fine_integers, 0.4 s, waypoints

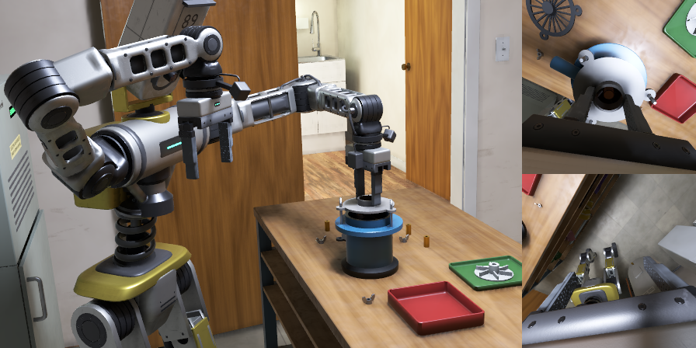R 295 -171 1224, 0 0 -100, 0 -100 0, 110. L 442 281 1038, 0 0 -100, 82 -57 0, 49. Base. Camera 894 -1154 1497, -44 86 -25, 90 44 -6
29540,-17058,122371,-31410,6,6,11000,44196,28100,103801,27856,14519,-44,4870,0,0,0

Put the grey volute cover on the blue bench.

29554,-17084,122397,-31410,4,1,11000,43611,31578,107898,27892,14510,-43,3871,-8,-1,1
